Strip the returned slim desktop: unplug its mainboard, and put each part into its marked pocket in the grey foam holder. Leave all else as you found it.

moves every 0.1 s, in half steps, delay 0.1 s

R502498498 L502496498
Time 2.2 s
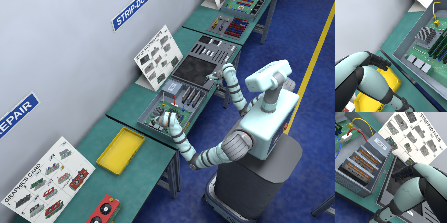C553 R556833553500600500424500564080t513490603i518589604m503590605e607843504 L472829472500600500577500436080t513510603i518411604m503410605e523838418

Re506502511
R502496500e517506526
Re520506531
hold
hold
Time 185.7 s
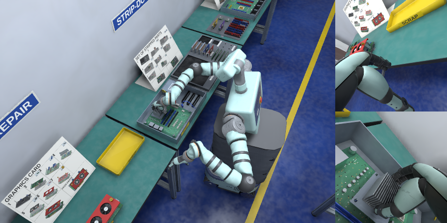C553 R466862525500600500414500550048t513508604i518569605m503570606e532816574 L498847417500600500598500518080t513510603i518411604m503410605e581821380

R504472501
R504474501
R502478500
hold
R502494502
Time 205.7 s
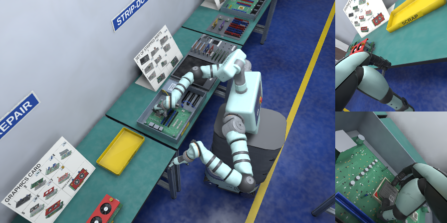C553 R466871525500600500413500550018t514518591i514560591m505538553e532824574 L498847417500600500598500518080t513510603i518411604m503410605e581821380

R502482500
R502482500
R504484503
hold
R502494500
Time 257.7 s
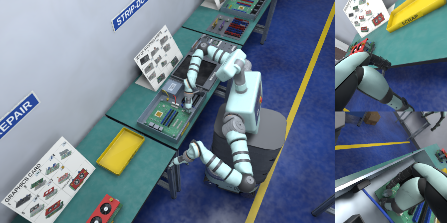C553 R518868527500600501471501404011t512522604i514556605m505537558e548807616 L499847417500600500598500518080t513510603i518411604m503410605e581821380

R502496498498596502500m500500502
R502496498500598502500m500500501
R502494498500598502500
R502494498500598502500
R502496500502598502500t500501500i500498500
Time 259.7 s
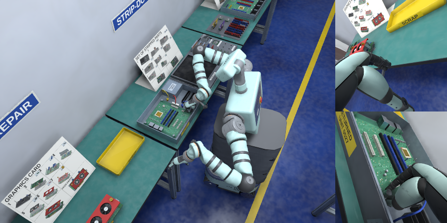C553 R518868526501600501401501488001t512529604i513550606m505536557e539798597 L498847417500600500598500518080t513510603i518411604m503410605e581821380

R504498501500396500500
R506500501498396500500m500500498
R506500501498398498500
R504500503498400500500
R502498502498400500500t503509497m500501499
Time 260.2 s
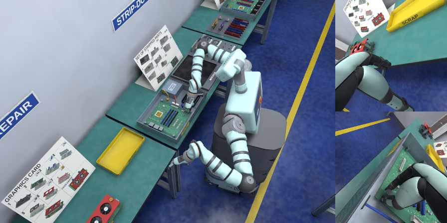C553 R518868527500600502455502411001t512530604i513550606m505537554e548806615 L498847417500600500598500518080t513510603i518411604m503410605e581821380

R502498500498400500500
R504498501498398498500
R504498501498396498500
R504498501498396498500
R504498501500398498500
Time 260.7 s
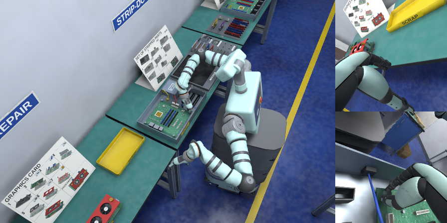C553 R518867526500600500547500412002t513529604i513549606m505538553e543816609 L498847417500600500598500518080t513510603i518411604m503410605e581821380

R504498501500416500500
R504498501500444500500t502509497i502489496m500500499
R504498503502482500500t501505499i501495499
R504498503502516500500t499500500i500501500m500500501
R504498503502552500500i500502500m500500501e515496536
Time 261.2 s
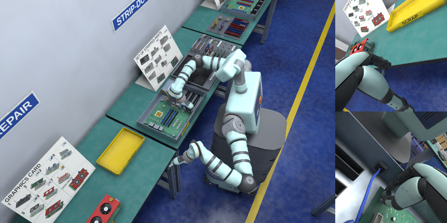C553 R518867526500600500584500446003t513528604i513549606m505538553e537818596 L498847417500600500598500518080t513510603i518411604m503410605e581821380

R502498502502580500500t500499500i499502500
R502498502500594500500t501498500i500503500
R502498500498598502500t501496500i500504500
R502496500498600502500t501495500i500507499m500500502e534462554
R502496500498600502500t500497500i499504499m500498504
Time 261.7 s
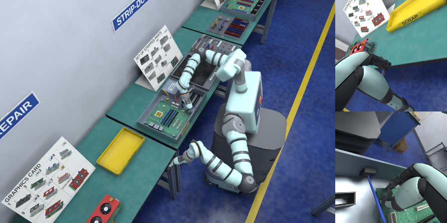C553 R518868527500600501521501402008t513524605i513553606m506538554e544816611 L499846417500600500598500518080t513510603i518411604m503410605e581821380

R504496501498598502500t500499500m500499506
R504494501498594500500m500500504
R506496499498594500500m500501503
R504496499498596502500i500499500m500500502
R500494500497598504500m500500502
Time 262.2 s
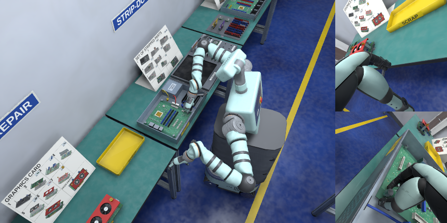C553 R519868527501600501435502424011t513522605i512557605m506537560e547801614 L499847417500600500598500518080t513510603i518411604m503410605e581821380

R500494498499598504500
R502496498500600502500m500500502
R502496498500598502500t500501500
R502496500502586502500t500505500i501495500
R504496501502570502500t500505500
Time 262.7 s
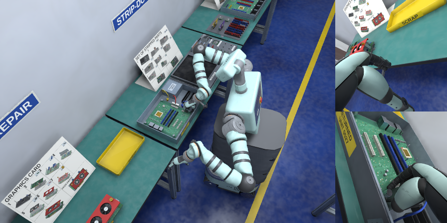C553 R518868526501600499400501505010t513523605i512556605m506536562e539796597 L498847417500600500598500518080t513510603i518411604m503410605e581821380

R504496501502550500500t500505500i501495500
R502496502502530500500t500505500i500495500
R502496502502516500500t500505500i499500500
R504496501t500502499i500498499
Rt500506498i501495498m500500499
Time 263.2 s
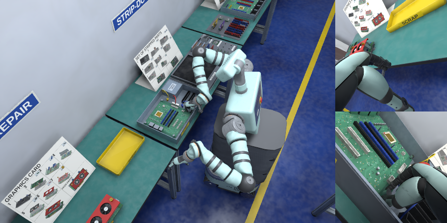C553 R518868526500600500408500538003t513528605i513552606m506536562e537788583 L499847417500600500598500518080t513510603i518411604m503410605e581821380

Rt501509497i502490497m500500497
Rt501510496i502489496
R502496500500490500500m500500497
R502496500500476500500t500510497i501489497m500500497
R504496503500450500500
R504498503498422500500t500509498i501491498m500500497
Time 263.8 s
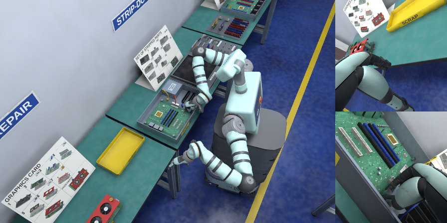C553 R518868526500600500405500530001t513529604i513550605m506537559e537790585 L498847417500600500598500518080t513510603i518411604m503410605e581821380

R504498503498408500500t500507498i501492498
R504498503500404500500t501508497i502491497m500500497
R504498501500402500500t501510497i502489496e539536581
R504498501498400500500m500500498
R504500503498402500500m500501498
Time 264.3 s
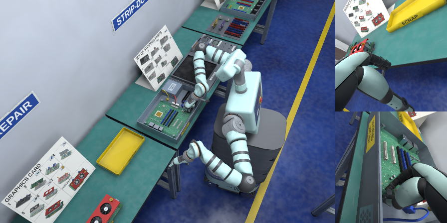C553 R518868526500600501414501449001t513530604i513550606m506537555e544802610 L498846417500600500598500518080t513510603i518411604m503410605e581821380

R502500502498406500500
R502498500498408500500
R500498500498408498500
R500498500498406498500
R502498500498402498500
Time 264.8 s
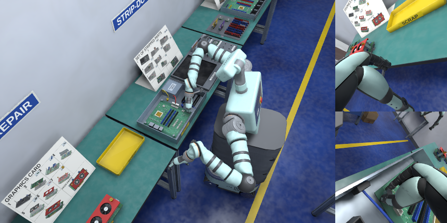C553 R518868527500600501486501401001t513530604i513550605m506538553e547805614 L499847417500600500598500518080t513510603i518411604m503410605e581821380

R504498501498402498500
R504498499498402498500
R504498499500412500500
R502496498500438500500
R502492500500464498500
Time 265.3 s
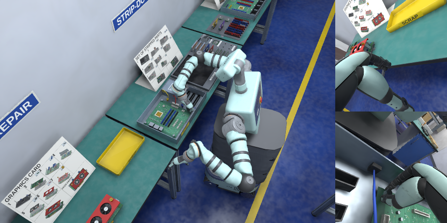C553 R518868527500600500568500427001t513530604i513550605m506538553e539816602 L498847417500600500598500518080t513510603i518411604m503410605e581821380

R504488501500484500500
R504484501t501507498i501493498
R504480501t500504499i500496499m500500501
R502478500m500500502
R502480500i501495498
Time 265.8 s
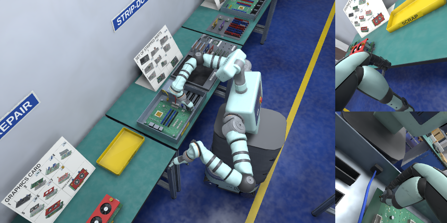C553 R518865526500600500579500439002t513529605i513551606m506538553e538815599 L499847417500600500598500518080t513510603i518411604m503410605e581821380

R502486500m500499502
hold
hold
hold
R504490501500506500500
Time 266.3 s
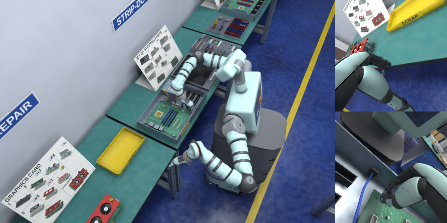C553 R518862526500600500579500439002t512529605i513550605m506537555e537813599 L498847417500600500598500518080t513510603i518411604m503410605e581821380

R504482503500516500500
R503472505500532500500e511478525
R503464505500548500500
R502460509500556500500t501505498
R502460513500562500500t501506498i500494499
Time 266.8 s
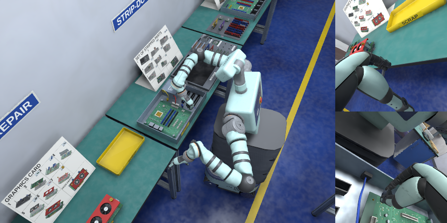C553 R518857527500600500562500422002t512529605i513550605m506537555e540809604 L498847417500600500598500518080t513510603i518411604m503410605e581821380

R503464517498564500500t501508497i501493498m500501499
R503466527498564500500i501491497e545456550
R502464562500564500500t501509497i501490497m500501498
R502466598500562500500t501510497i501490497
R504480621498558500500i502490497
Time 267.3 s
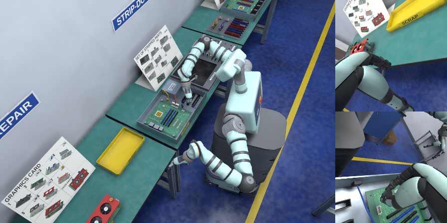C553 R518847535500600500506500400002t513529604i513550605m506538554e553797619 L498847417500600500598500518080t513510603i518411604m503410605e581821380

R504494631500556500500
R505500636500556498500
R507500634500556498500e613492547
R514500633502556500500e612488533
R518498632502558500500
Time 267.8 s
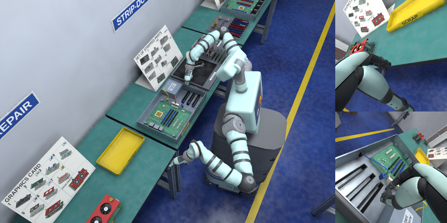C553 R519845570500600499452499412001t513530604i514550605m506538553e584794639 L498846417500600500598500518080t513510603i518411604m503410605e581821380

R524498631502558498500
R530502633502560498500
R534502632502562498500
R541500629502562498500
R550500626502560498500
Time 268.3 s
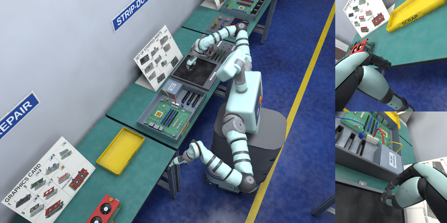C553 R525846607500600499412499452001t513530604i514550605m506538553e614793642 L499846417500600500598500518080t513510603i518411604m503410605e581821380

R556500624502562498500
R564500619502562498500
R573500615502562498500e571502472
R580500610502562498500e567504471
R584500607502562498500
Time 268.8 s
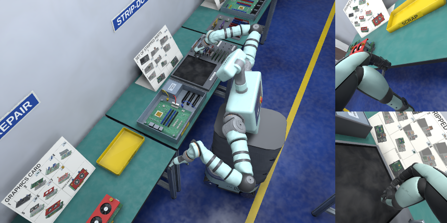C553 R541846640499600499400499509001t513530604i514550605m506538553e637792635 L499846417500600500598500518080t513510603i518411604m503410605e581821380

R589500604502562498500
R592502600500560498500
R597500595501558496500e535494470
R602500592503558496500e530494471
R604500589503558496500e526492475
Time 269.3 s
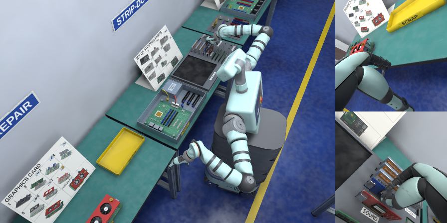C553 R565847667499600499422500562001t513530604i514550605m506538553e652791626 L499846417500600500598500518080t513510603i518411604m503410605e581821380

R607500585500558498500e519490479
R608502583500558498500t502510497m500500499e509488486
R602510580503554496500e501490494
R577532561503540496500
R551554539500526498500
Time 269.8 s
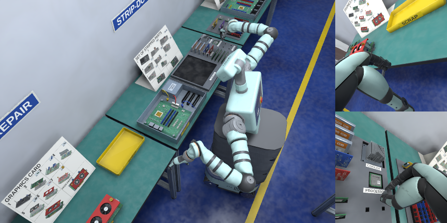C553 R593848691499600499465500594001t513530604i514550605m506538553e656788621 L499846417500600500598500518080t513510603i518411604m503410605e581821380

R527550520500512498500
R509534506
R502516500t502508498i501491497
Rt501505499i500494498
Rt501504499i500496498m499500502
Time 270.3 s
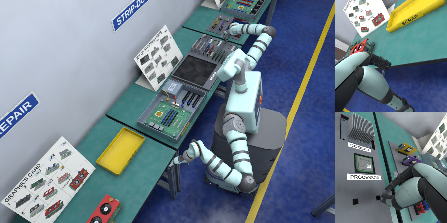C553 R600859696499600500476500597002t513529604i514550605m506538552e654789623 L499846417500600500598500518080t513510603i518411604m503410605e581821380

hold
Rm500499503
hold
R501498496
hold
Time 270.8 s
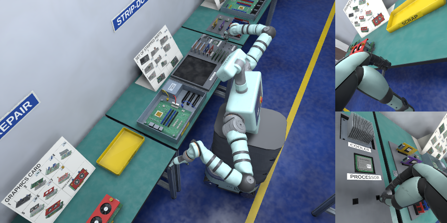C553 R600859696500600500476500597002t514529605i513551605m506537555e654789623 L499846417500600500598500518080t513510603i518411604m503410605e581821380

hold
hold
R502498498
R502502498
R503504496
R503506496
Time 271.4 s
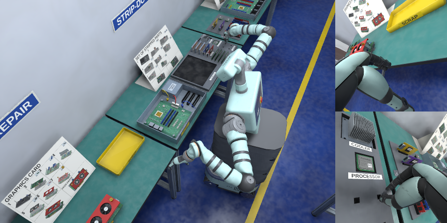C553 R600860696500600500476500597002t514529605i513551605m506537556e654789623 L499846417500600500598500518080t513510603i518411604m503410605e581821380

R502506498t499504499
R500506498
R500506498
R500506500
R502506500
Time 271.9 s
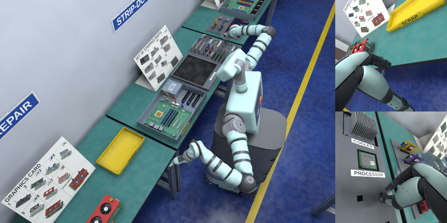C553 R600863695500600500476500597002t513529605i513551605m506537556e653789624 L499846417500600500598500518080t513510603i518411604m503410605e581821380

R502506498
hold
Rt500505498i501495499
Rt500506498i501493499
Rt500507498i501492498m500501499
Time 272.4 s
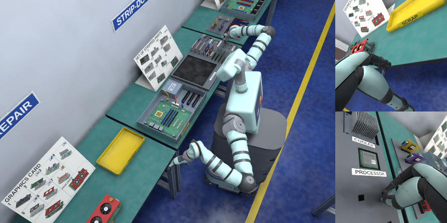C553 R600864695500600500476500597001t513529604i513551605m506537556e653789624 L499846417500600500598500518080t513510603i518411604m503410605e581821380

Rt500508498i501491497m500501498
Rt500504499i500496499m500500499
Rt501500500i500501500m500499501
Rt500499500
Rt500498500i500502500
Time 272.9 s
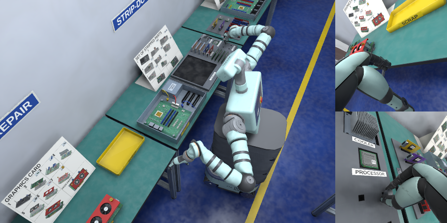C553 R600864695500600500476500597002t513529604i513552605m506537555e653789624 L499846417500600500598500518080t513510603i518411604m503410605e581821380

Rt500497500i500502500
Rt500497500i500503500
Rt500495500i500506500m500500502
Ri500507500m500500504
Rt500496500
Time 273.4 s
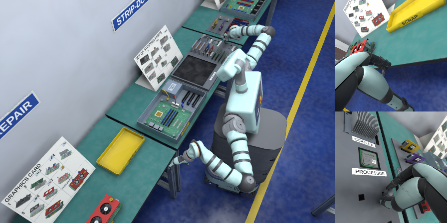C553 R600864695500600500476500597008t513525604i513555605m506536557e653789624 L499846417500600500598500518080t513510603i518411604m503410605e581821380

Ri499504500m499500504
Rt500498500m499500503
Rt500499500e506514501
Rt500501500i500501500e515526499
Rt501505499i501496499e516532499
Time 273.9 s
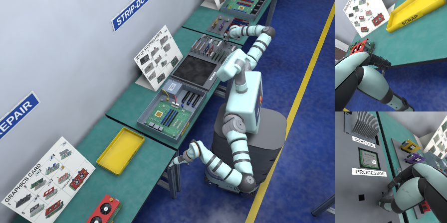C553 R600864695500600500476500597014t513522604i513560605m505536562e654790624 L499846417500600500598500518080t513510603i518411604m503410605e581821380

Rt501509498i501491498m500500498e516536499
Rt501510497i501489498m500500497e515534499
Rt500507498
Rt499492502i499504502m500500502
Rt499490502i499506502m500500502
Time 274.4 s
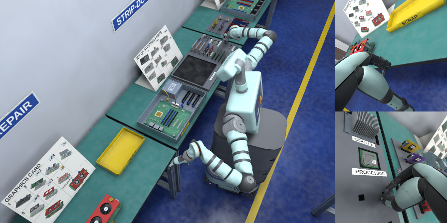C553 R600864695500600500476500597002t513530602i514552604m505536559e657798624 L499846417500600500598500518080t513510603i518411604m503410605e581821380

Rt499490502i499506502
Rt500496501m500500502
R502496500t500500501
R502484500t500501500
R500468498i500500499
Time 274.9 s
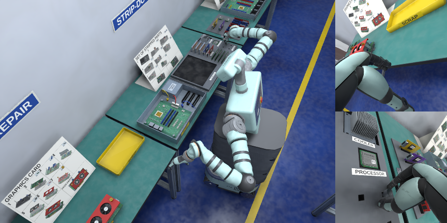C553 R600863695500600500476500597014t512520605i513559606m505536562e657798624 L499846417500600500598500518080t513510603i518411604m503410605e581821380

R491444494i500498499m500501500e506496493
R478426489e500494498
R448438475e486488509
R420460463500502500500t500501500i500499500e469486522
R404480458t500505499i500496499e457488532
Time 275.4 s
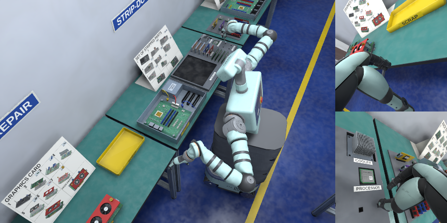C553 R592849691500600500476500597013t512521605i513557605m505537562e657796623 L499846417500600500598500518080t513510603i518411604m503410605e581821380

R401492455t500501500i500499500e450490537
R401496453t500504499i500497499e443492537
R402498451t500499500i500501500e435496540
R402498449
R404496448i500501501
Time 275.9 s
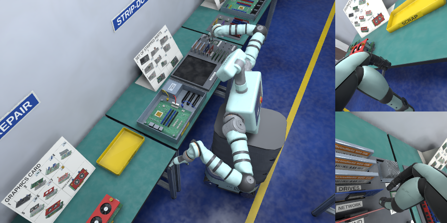C553 R564848679500600500477500597009t513524604i513555605m505537562e643793633 L499846417500600500598500518080t513510603i518411604m503410605e581821380

R407498444
R408496440
R408496439
R411498435
R414498431500500500500
